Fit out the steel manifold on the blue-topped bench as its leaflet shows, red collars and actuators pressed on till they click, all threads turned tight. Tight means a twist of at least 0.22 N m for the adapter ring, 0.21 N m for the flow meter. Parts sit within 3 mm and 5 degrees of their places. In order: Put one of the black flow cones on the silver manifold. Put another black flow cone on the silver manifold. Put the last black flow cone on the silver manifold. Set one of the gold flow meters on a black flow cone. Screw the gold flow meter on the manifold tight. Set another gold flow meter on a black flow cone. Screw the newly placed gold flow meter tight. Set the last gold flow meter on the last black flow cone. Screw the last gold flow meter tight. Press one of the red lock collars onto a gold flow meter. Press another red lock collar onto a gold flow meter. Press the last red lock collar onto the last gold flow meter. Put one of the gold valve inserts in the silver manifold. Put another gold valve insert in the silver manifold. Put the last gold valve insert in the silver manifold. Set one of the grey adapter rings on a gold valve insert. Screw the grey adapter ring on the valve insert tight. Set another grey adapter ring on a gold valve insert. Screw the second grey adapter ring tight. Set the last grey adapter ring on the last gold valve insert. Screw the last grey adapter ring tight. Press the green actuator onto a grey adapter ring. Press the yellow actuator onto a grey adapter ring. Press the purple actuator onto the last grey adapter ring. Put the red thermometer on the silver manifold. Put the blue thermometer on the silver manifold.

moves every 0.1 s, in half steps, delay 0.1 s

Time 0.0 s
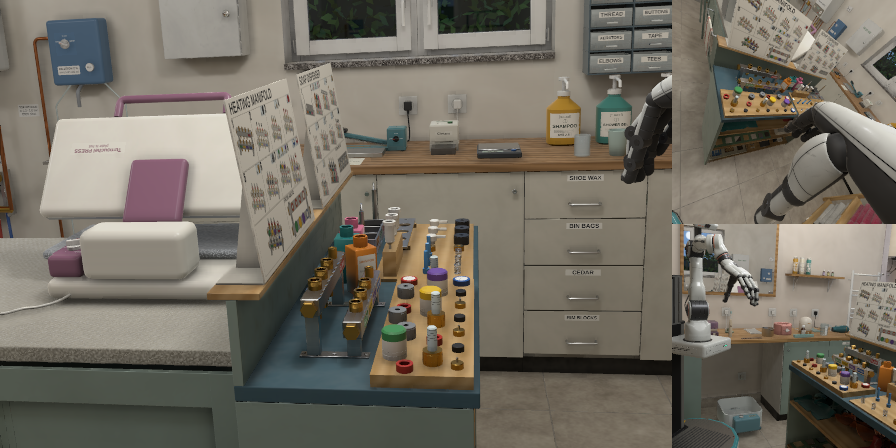C514 R622558524500600500441500581137t521485675i530648677m506649678r482650673l460647646e637494398

hold
B502497502
B507491508
B513482515
B519473522
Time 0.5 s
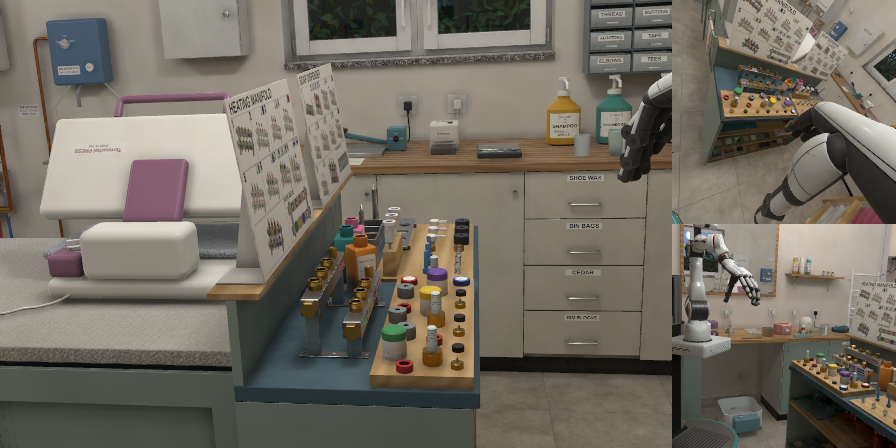C514 R620558528500600500439500580137t521484675i530648677m506649678r482650673l460647646e638494402

B525465529
B531459535
B535454539
B538451542
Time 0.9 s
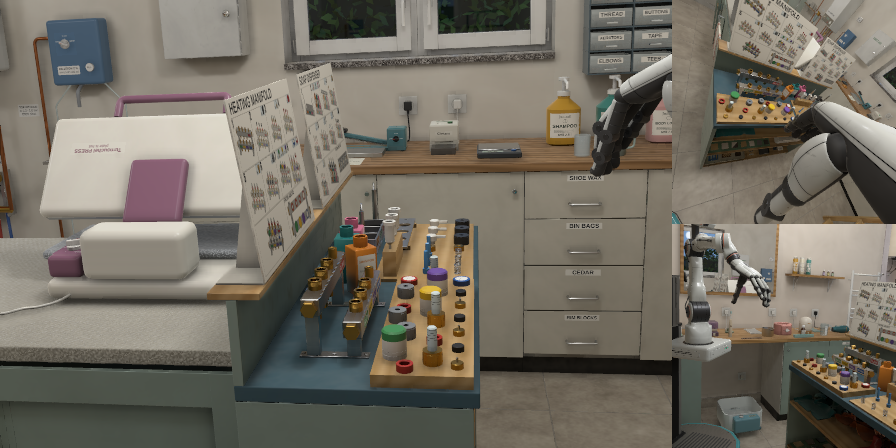C514 R615558543500600500433500574137t521484675i530648677m506649678r482650673l460647646e643494416

B539448544
B540447545
B539449544
B537451542
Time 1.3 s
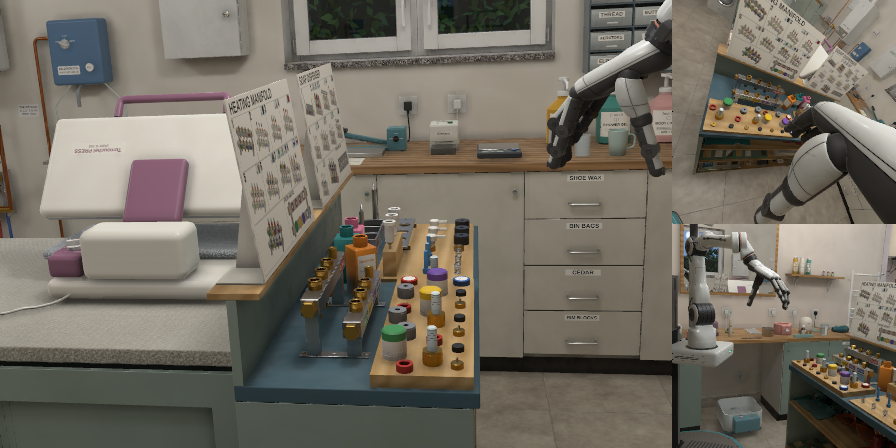C514 R603558568500600500422500563137t521484675i530648677m506649678r482650673l460647646e650494449

B533456537
B529461533
B524468528
B518475521
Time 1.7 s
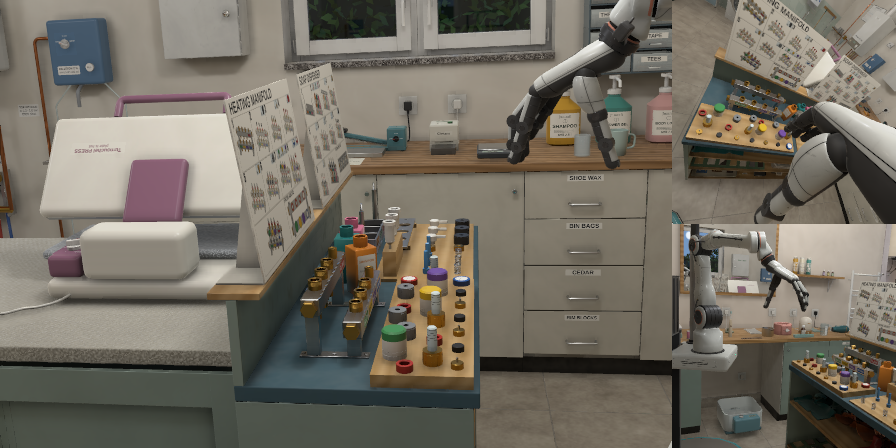C514 R594558582501600499417501555137t521484675i530648677m506649678r482650673l460647646e651494466

B511484513
B505493506
B502494505
B503486510
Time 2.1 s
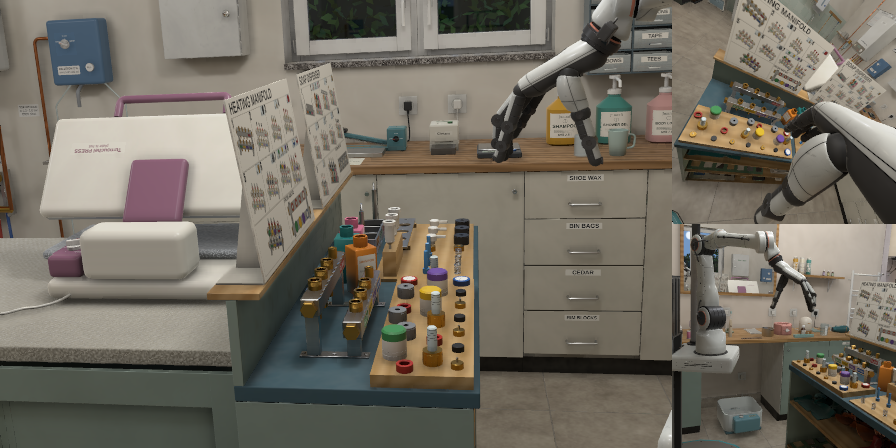C514 R590558587501600499415501552137t521484675i530648677m506649678r482650673l460647646e651494476

B506475517
B509464524
B511456531
B513449537
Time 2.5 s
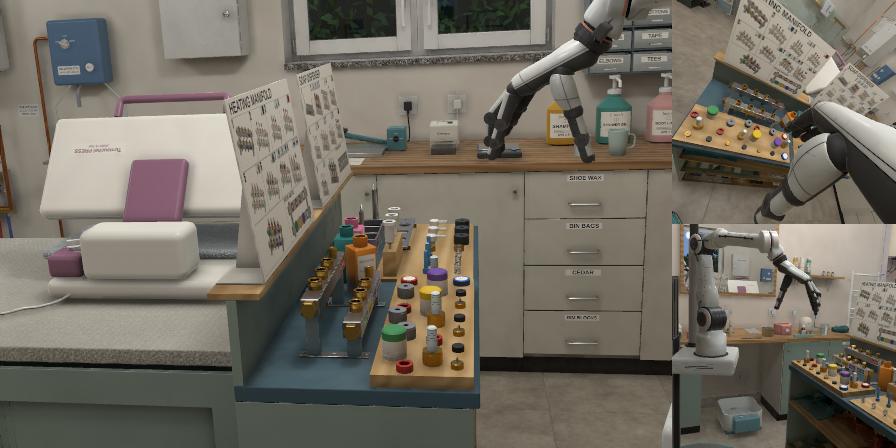C514 R587558596500600500411500546137t521484675i530648677m506649678r482650673l460647646e657494490

B515443541
B516438544
B516438544
B517437545
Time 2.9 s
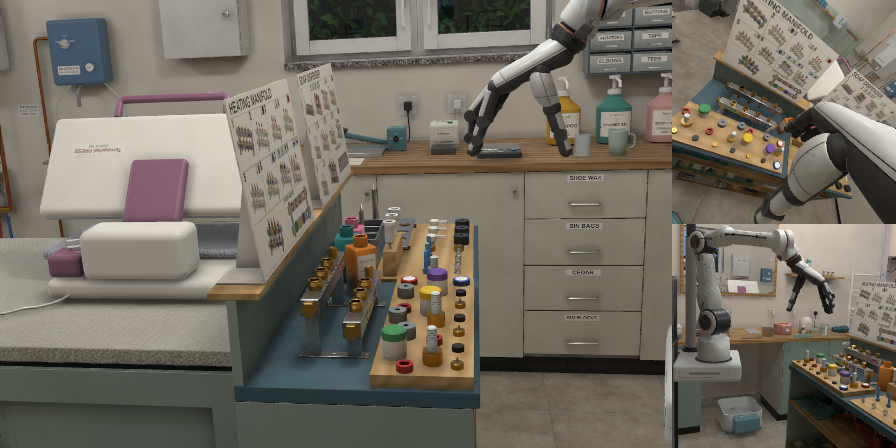C514 R582558610500600500407500536137t521484675i530648677m506649678r482650673l460647646e662494509

B517438545
B515443541
B513449536
B511455532
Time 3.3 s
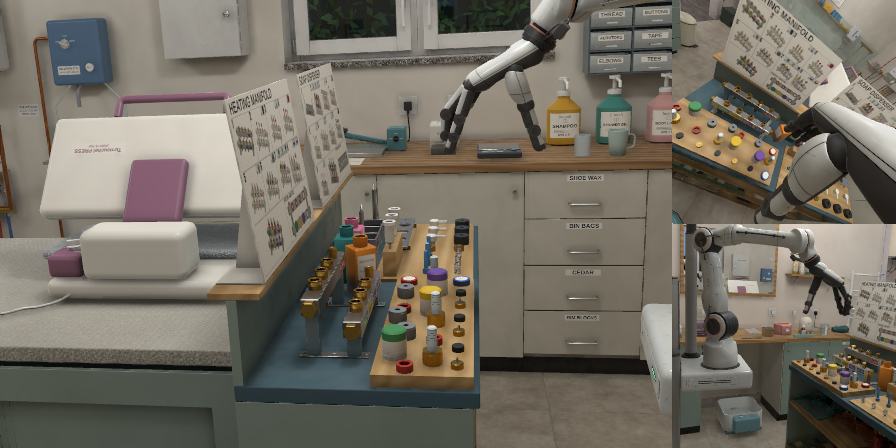C514 R572558627501600500402501522137t521484675i530648677m506649678r482650673l460647646e667494541

B509463526
B506473519
B504484512
hold
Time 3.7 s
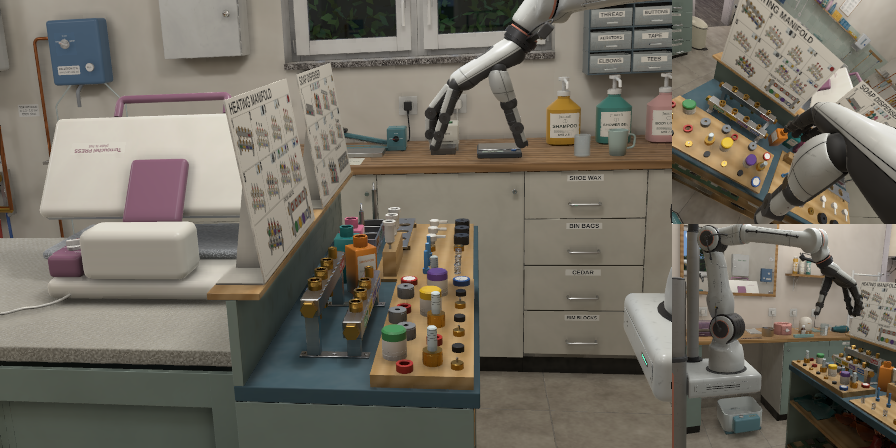C514 R568558634501600500401501516137t521484675i530648677m506649678r482650673l460647646e667494554

hold
hold
hold
hold
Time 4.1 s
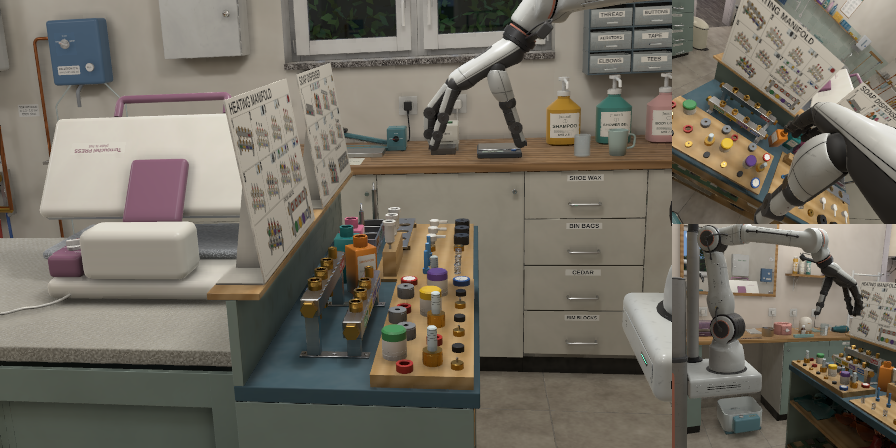C514 R568558633500600500401500516137t521484675i530648677m506649678r482650673l460647646e667494554

hold
hold
R500506500e500506500
R500520500e500520500
R500536500e500534500
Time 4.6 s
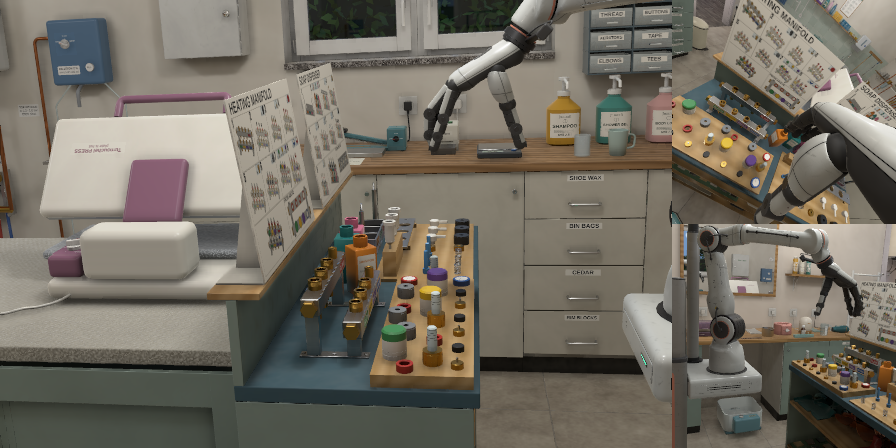C514 R568560633500600500401500516137t521484675i530648677m506649678r482650673l460647646e667496554

R500546500e500540500
R500550500e500542500
R501548498e501542498
R501538498e501540498
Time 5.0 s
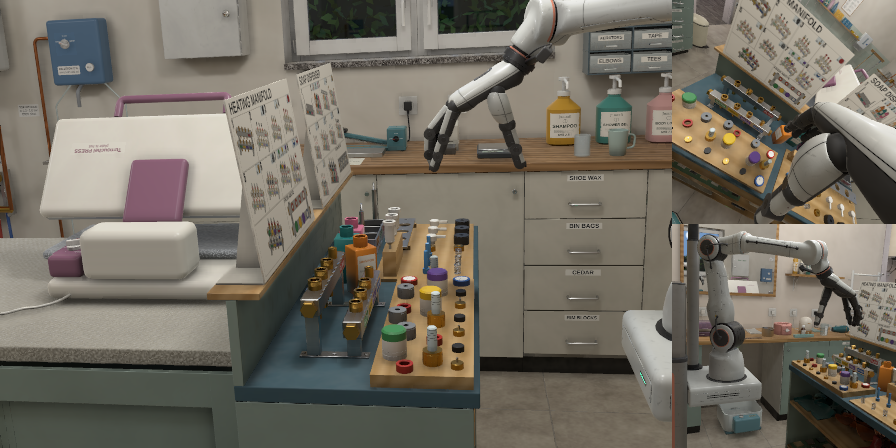C514 R568571633501600500401501516137t521484675i530648677m506649678r482650673l460647646e667505554

R500532500e500540500
R502522501e500538500
hold
hold
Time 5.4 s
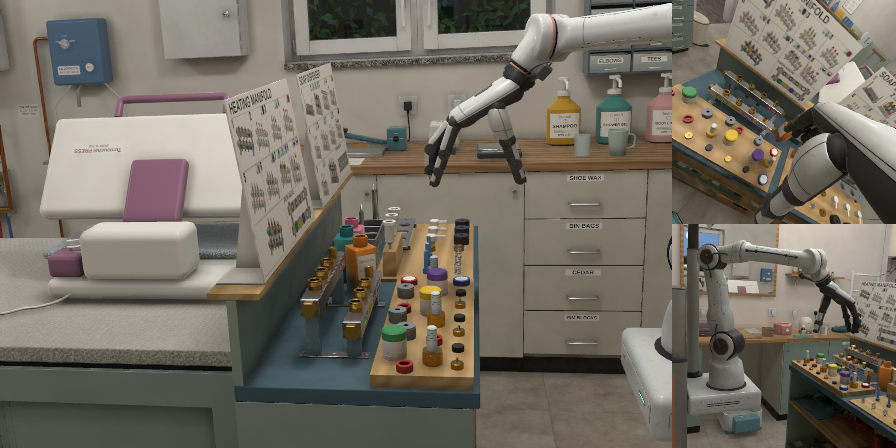C514 R568576633500600500401500516137t521484675i530648677m506649678r482650673l460647646e667513554

hold
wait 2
R500500500
Ri498500500m500482499r500493501l500499500
Ri495500500m500444486r500461498l502479508
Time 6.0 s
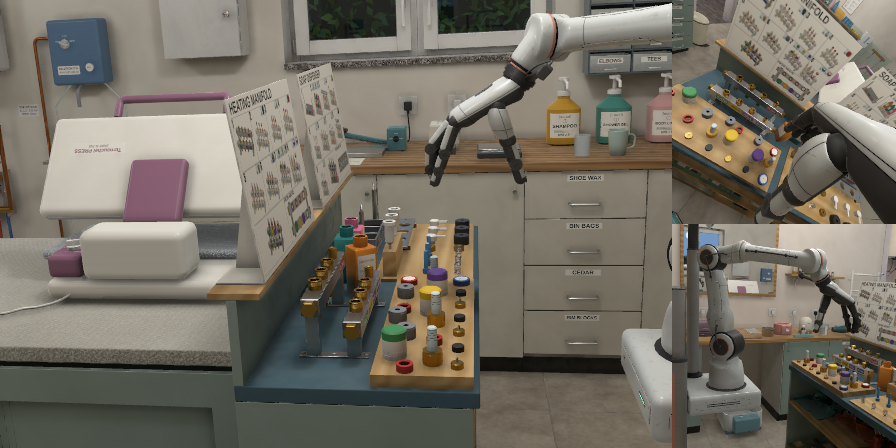C514 R568576633500600500401500516137t521484675i530648677m506649678r482650673l460647646e667512554

Ri493500499m502421452r502417467l507436502
Ri494500499m503437432r503419431l510413468
Rm503471446r502455430l507435435
Rr501490461l502474443
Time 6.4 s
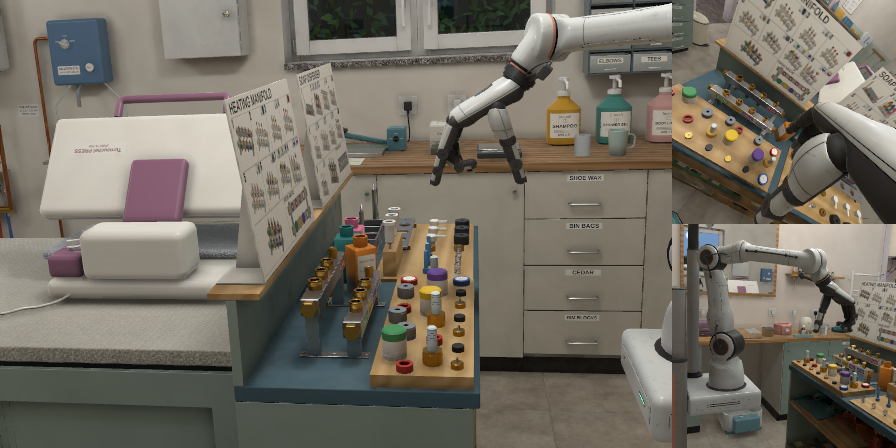C514 R568576633500600500401500516101t521484675i522648676m508564619r484559622l469564633e667512554

Rm500499493r501499491l500499470
Rr501500497l501500495
Rr501500497l501500497
Rr500500497l501500497
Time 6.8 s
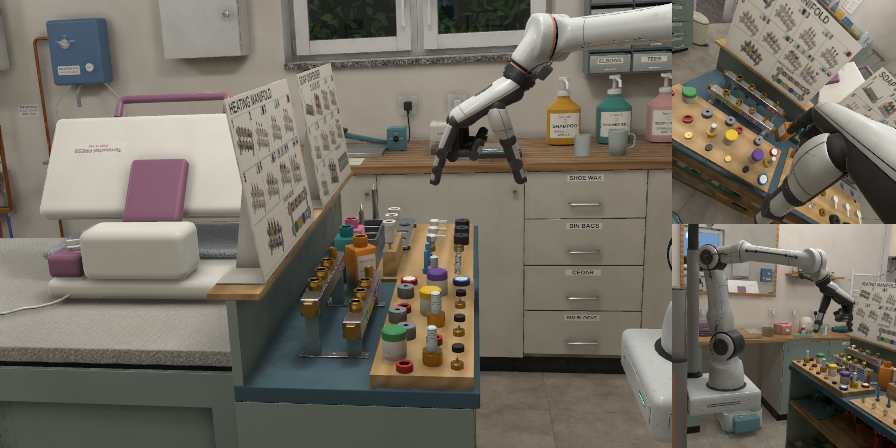C514 R568576633500600500401500516100t521484675i522648676m508562606r486557599l470554588e667512554

Rr500500497l500501496
R500500500t500501500i500495501r500500496
R497514507500492500500t500506501i500486502
R490534518500480500500t500512501i500482502
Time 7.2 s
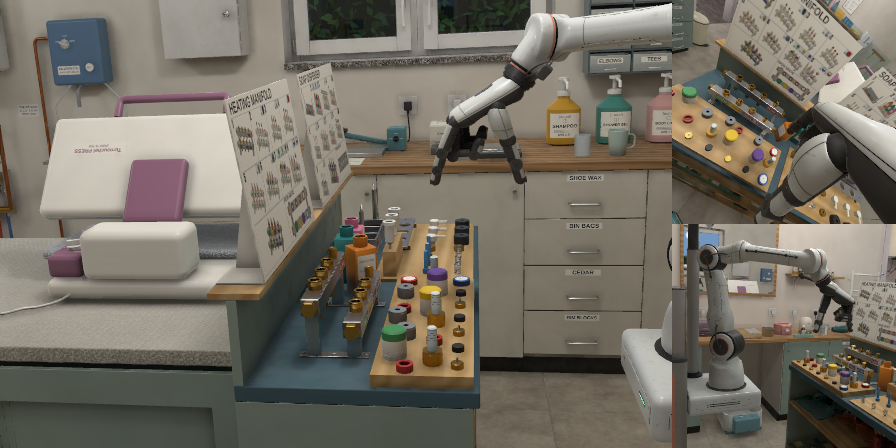C514 R568576633500600500401500515097t522485675i522645677m508562605r486557594l470555584e667512555

R485560531500464500500t500515501i500484501
R481578540500454500500t500513500i500487500
R480584542499452502500t500512500i500488500
R483576536497456501500t500513500i500488500
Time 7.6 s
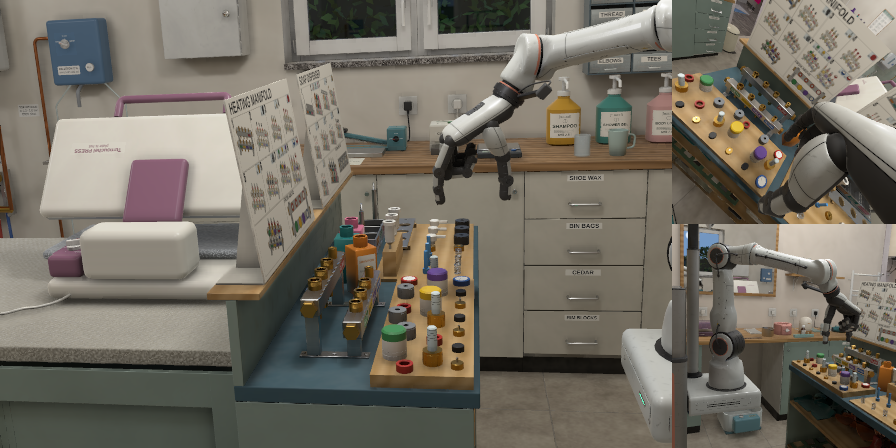C514 R564590640501600500401501486070t522502677i522624678m508562605r486557594l469555584e654510569

R487556527499468502500t500513500i500488494
R490534518500480500500t500512500i500488487
R497516507502490501500t500509497i501488480
Rt500509491i502490485
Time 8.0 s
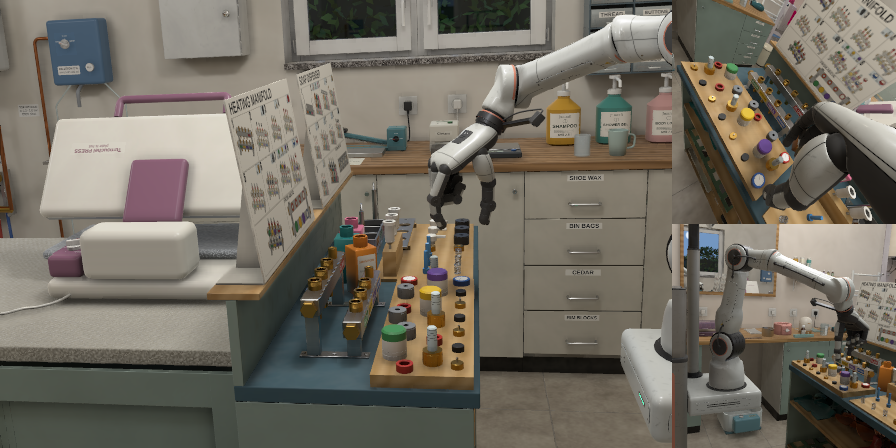C514 R561601645500600500407500465046t522517676i522606668m508562605r486557594l469555584e647511580

R503500499500500500500t501511483i502490492
Rt500508485i501492498
Rt500505489i500496500
Rt501507494i500497500
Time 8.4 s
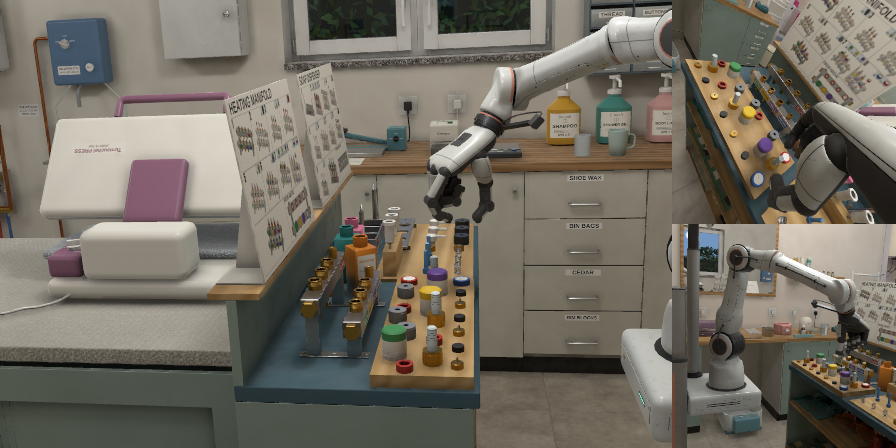C514 R561601646500600500407500464027t522530660i524594657m508562605r486557594l469555584e647511580

Rt501506498i500499499
Rt500505501i501493497m500500498r500501498l501501499
Rt500499499i500499500m500500501r500501500l501500500
Rt501500498m500500501r500500501
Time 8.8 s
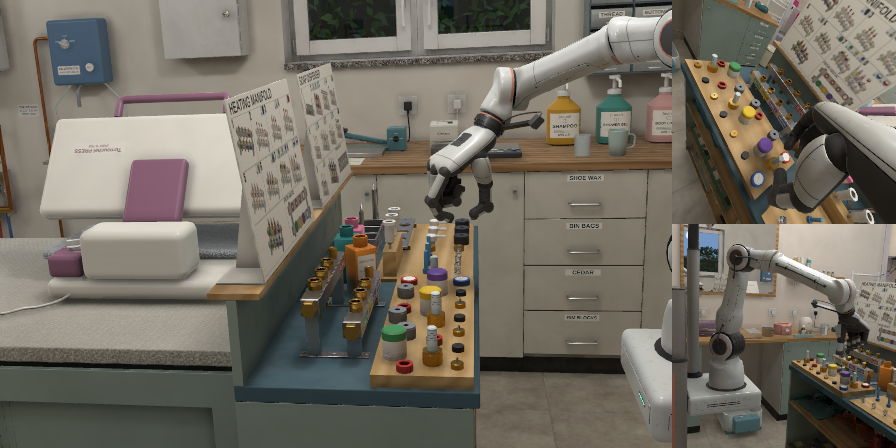C514 R561601645500600500407500464019t523536657i525591655m508561604r486557593l470556584e647511580

Rl500500501
R501500498500508500500t501503499i500499500
R500506494500528500500t501509498i501493497m500500497r500500497l500501498
R499512487502550501500t500504500i500500499m500501500r499500500l501500500
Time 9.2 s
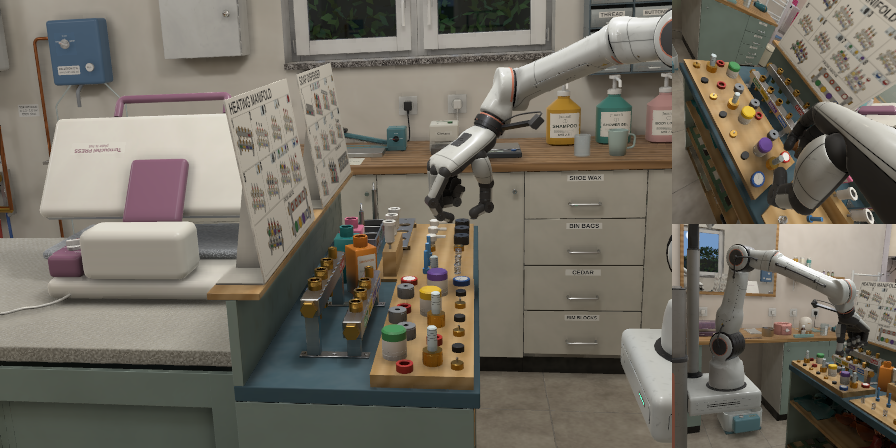C514 R561602645500600500405500469019t524537654i524592657m509561605r486557594l470555585e649511578

R500516485502562501500i500501500l500500501
R498518484502566501500r500500501
R499520487504560502500m500500501
R499518487504552502500
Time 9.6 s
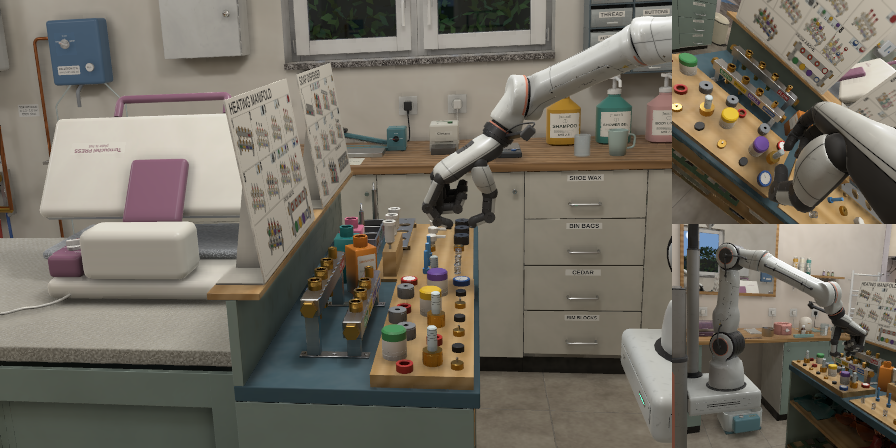C514 R561606642501600499401501515016t524541655i525592656m509562605r486557594l469556585e657510566

R500514489504546502500l501500500
R499512491504540502500
R497512492502536501500
R497512492502534501500
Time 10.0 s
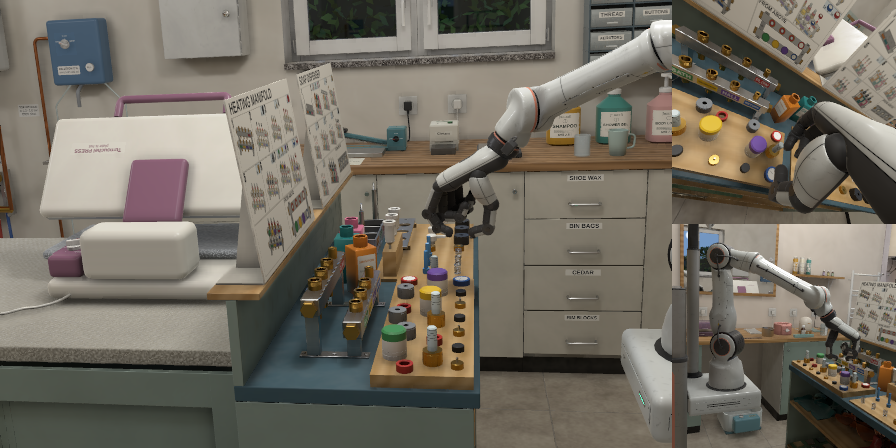C514 R561610641500600500412500547016t524540655i525592656m509562605r486557594l470556585e662511562

R499510493503534499500
R499510491503534499500
R499510493502532501500
R499512493502532501500
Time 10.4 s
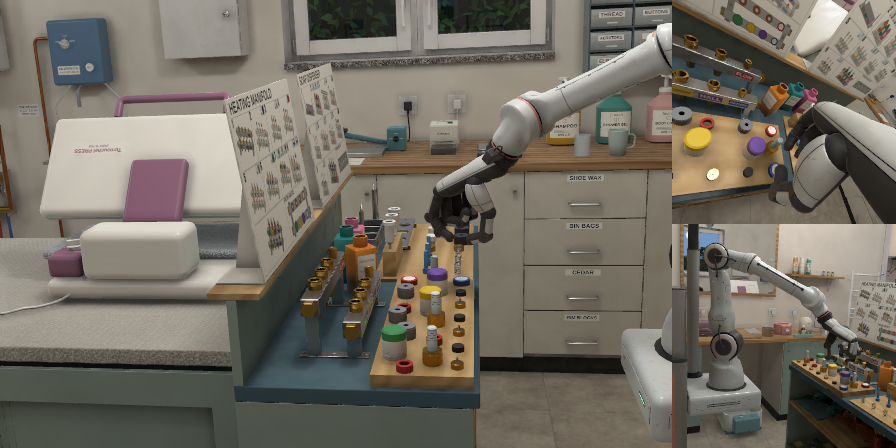C514 R560612639500600500427500568016t524540655i525592656m509562605r486557594l470556585e665511561

R499512493501536498500
R499514493501540498500
R499514493503542499500
R499516491503544499500
